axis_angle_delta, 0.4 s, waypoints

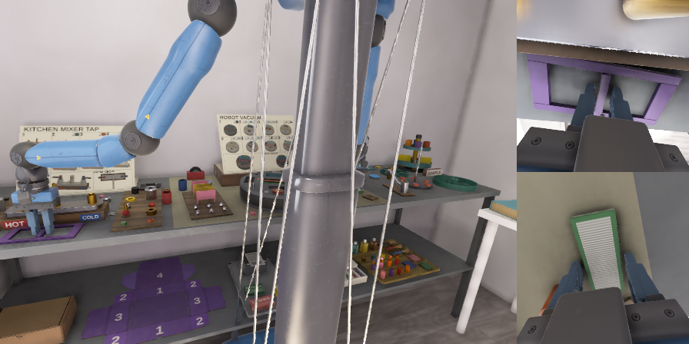R 379 -509 21, 0 0 -100, -15 -99 0, 60. L 251 693 17, 0 0 -100, -7 -100 0, 24. Base. Camera -625 334 422, 91 -32 -28, -32 -95 4

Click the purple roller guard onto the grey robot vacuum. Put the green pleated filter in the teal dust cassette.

right position: 0.0 0.0 -0.2; rotation: -0.55 -0.82 -0.16 0.1; gripper: 4.4
left position: -0.1 0.1 -0.2; rotation: 0.83 -0.51 0.21 0.1; gripper: 0.0
base: 0.0 0.0 0.0
